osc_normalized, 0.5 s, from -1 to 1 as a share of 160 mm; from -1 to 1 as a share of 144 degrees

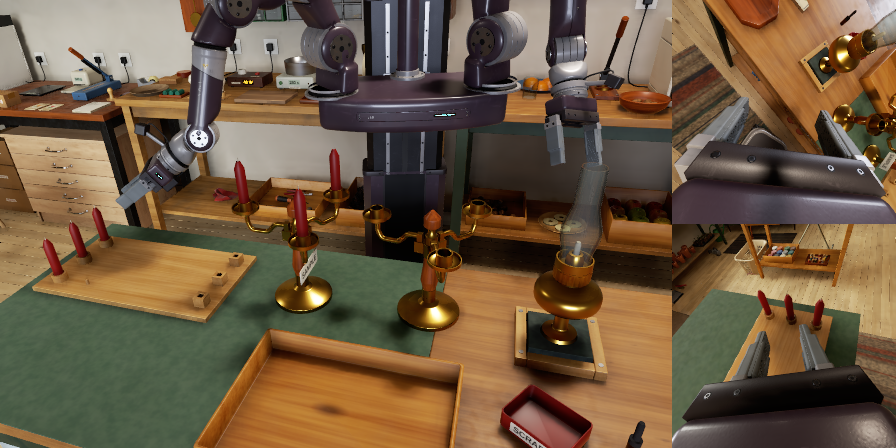R 291 -639 173, 17 -82 -54, -98 -21 0, 43. L 300 312 236, 55 5 -83, 43 -87 24, 94. Base. Camera 1247 -93 633, -87 -8 -49, -6 100 -5

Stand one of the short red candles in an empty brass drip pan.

[-0.304, -0.455, -0.416, -0.001, -0.002, -0.065, 0.08, 0.000, -0.005, 0.002, 0.000, 0.000, 0.000, -1.00, 0.000, 0.000, 0.000]
